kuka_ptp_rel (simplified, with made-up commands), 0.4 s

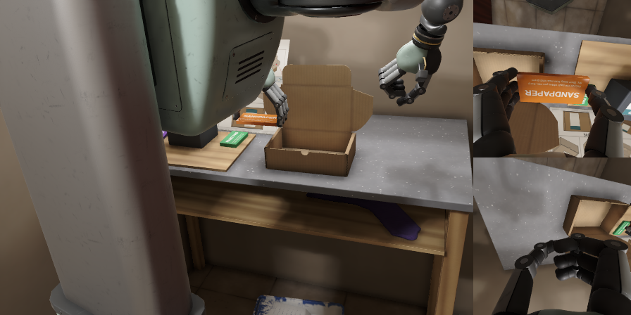R joints 86 38 -94 83 -64 5 20, 633 -161 201, 13 31 -94, -43 87 23, 0, tips 0 -1 145, 23 11 109, 0 11 108, -23 11 108. L joints 89 32 -108 92 -73 -2 73, 543 182 140, 0 2 -100, -22 97 2, 110, tips 0 66 146, 23 -62 147, 0 -62 147, -23 -62 146. Torso joints 841. Base. Camera -403 -446 594, 71 54 -45, 56 -82 -9

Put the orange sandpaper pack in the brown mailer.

R: PTP_REL {A1 0.11, A2 0.05, A3 0.06, A4 0.12, A5 -0.12, A6 0.02, A7 0.09}
L: PTP_REL {A1 0.34, A2 -15.48, A3 -2.93, A4 -13.36, A5 2.53, A6 4.71, A7 2.54}
L: GRIP(95.5)
SET_torso({t1 -1.2})
